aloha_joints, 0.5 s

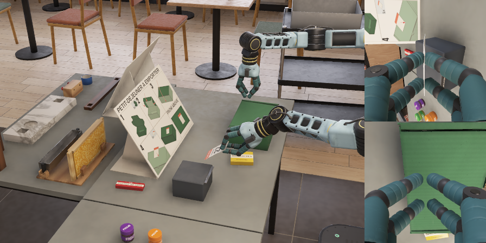R joints 81 10 -72 57 74 -98 -135, 580 -67 159, 0 0 -100, -100 2 0, 3, tips 19 -10 131, 19 10 131, -19 10 131, -19 -9 131. L joints 63 80 -78 116 33 -41 62, 576 349 154, 81 0 -59, -59 0 -81, 0, tips 18 5 130, 19 -8 130, -19 -8 130, -19 5 130. Torso joints 691. Base. Camera 287 1698 1018, 27 -83 -49, -95 -30 -2
[1.096, 1.394, -1.359, 2.018, 0.573, -0.720, 1.074, 0.00, 0.018, 0.005, 0.130, 0.019, -0.008, 0.130, -0.019, -0.008, 0.130, -0.019, 0.005, 0.130, 1.412, 0.182, -1.259, 0.998, 1.285, -1.719, -2.354, 0.03, 0.019, -0.010, 0.131, 0.019, 0.010, 0.131, -0.019, 0.010, 0.131, -0.019, -0.009, 0.131, 0.691, 0.000, 0.000, 0.000]

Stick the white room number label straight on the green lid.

[1.119, 1.109, -1.388, 2.193, 0.382, -1.129, 1.308, 0.00, 0.018, 0.002, 0.129, 0.019, -0.003, 0.129, -0.019, -0.002, 0.128, -0.019, 0.001, 0.129, 1.412, 0.182, -1.259, 0.998, 1.284, -1.717, -2.353, 0.03, 0.019, -0.010, 0.131, 0.019, 0.010, 0.131, -0.019, 0.010, 0.131, -0.019, -0.009, 0.131, 0.691, 0.000, 0.000, 0.000]
